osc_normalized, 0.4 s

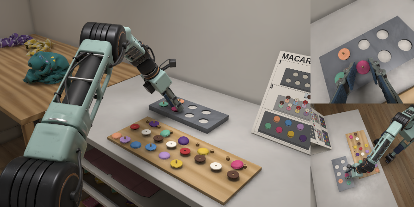R 788 108 847, 48 -27 -83, -50 -87 0, 35. Camera -259 -383 1421, 78 43 -44, 47 -88 -3

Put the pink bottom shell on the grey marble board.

[0.001, 0.002, -0.002, 0.000, 0.000, 0.000, 0.28]
